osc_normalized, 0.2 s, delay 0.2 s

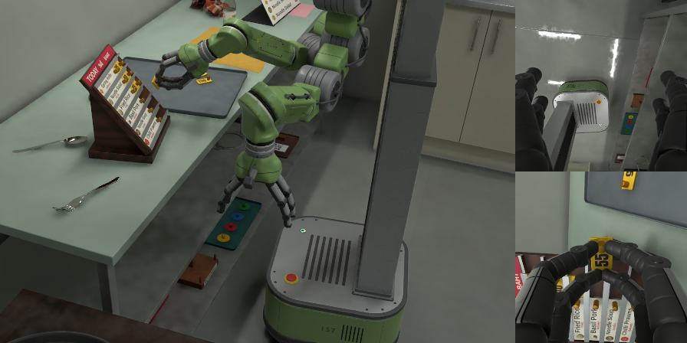R 560 107 130, 81 3 -59, -58 -14 -80, 4, tips 18 -9 147, 18 11 147, -18 6 145, -18 -5 146. L 186 584 90, 0 0 -100, 100 -8 0, 126, tips 18 74 147, 18 -74 147, -18 -74 147, -18 74 147. Base. Camera -12 1671 927, 15 -82 -56, -98 -21 4

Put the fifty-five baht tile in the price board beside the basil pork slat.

[0.005, 0.004, 0.002, 0.000, 0.000, 0.000, 1.00, 0.000, 0.000, 0.000, 0.000, 0.000, 0.000, 0.000, 0.000, 0.000, 0.000, 0.000, 0.000, 0.000, 0.000, 0.000, 0.000, 0.000, 0.000, -1.00, 0.000, 0.000, 0.000, 0.000, 0.000, 0.000, 0.000, 0.000, 0.000, 0.000, 0.000, 0.000, 0.000, 0.000, 0.000]
